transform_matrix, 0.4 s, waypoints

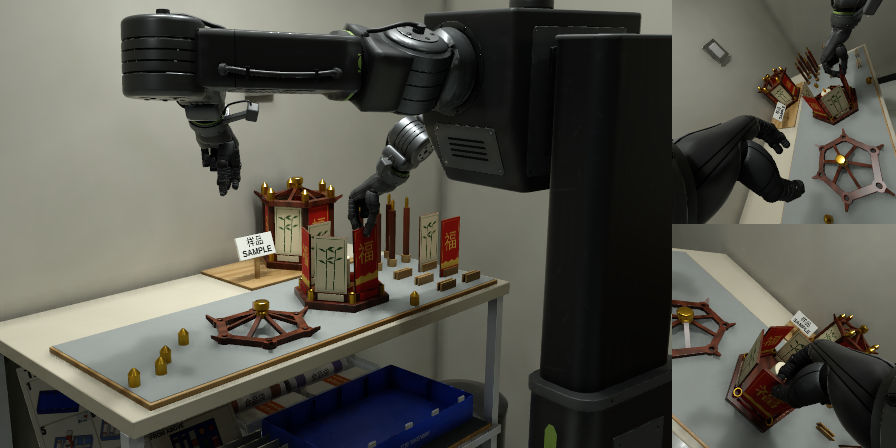R 456 -20 165, -7 8 -99, 96 26 -5, 0, tips 13 34 104, 18 47 104, 3 46 102, -8 34 55, -18 33 50. L 450 275 285, 0 -1 -100, -76 65 0, 43, tips 12 -11 104, 20 -67 105, 6 -67 105, -8 -34 55, -18 -33 50. Base. Camera -704 883 507, 79 -57 -22, -58 -81 0
right matrix: -0.252 0.965 -0.074 0.456 0.963 0.257 0.076 -0.020 0.093 -0.052 -0.994 0.165; gripper: 0.000; thumb: 0.013 0.034 0.104; index: 0.018 0.047 0.104; middle: 0.003 0.046 0.102; ring: -0.008 0.034 0.055; little: -0.018 0.033 0.050
left matrix: -0.654 -0.757 0.002 0.450 -0.757 0.654 -0.005 0.275 0.003 -0.005 -1.000 0.285; gripper: 0.043; thumb: 0.012 -0.011 0.104; index: 0.020 -0.067 0.105; middle: 0.006 -0.067 0.105; ring: -0.008 -0.034 0.055; little: -0.018 -0.033 0.050
base: 0.000 0.000 0.000

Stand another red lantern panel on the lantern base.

right matrix: -0.251 0.964 -0.084 0.457 0.958 0.260 0.125 -0.028 0.142 -0.049 -0.989 0.152; gripper: 0.001; thumb: 0.014 0.044 0.101; index: 0.017 0.042 0.102; middle: 0.003 0.042 0.101; ring: -0.008 0.034 0.056; little: -0.018 0.032 0.050
left matrix: -0.654 -0.757 0.002 0.450 -0.757 0.654 -0.004 0.275 0.002 -0.004 -1.000 0.285; thumb: 0.013 -0.012 0.104
